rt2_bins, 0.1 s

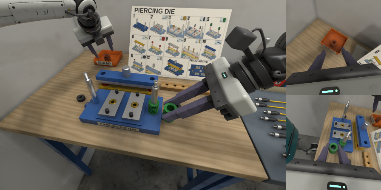R 353 -88 102, 16 66 -74, 97 -23 1, 35. L 727 150 105, 60 4 -80, 39 -89 24, 68. Base. Head -3 45. Camera 151 -5 366, 71 -4 -70, -6 -100 0

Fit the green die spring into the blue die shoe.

0 124 149 135 128 128 128 207 110 126 130 116 146 149 120 128 128 128 128 128
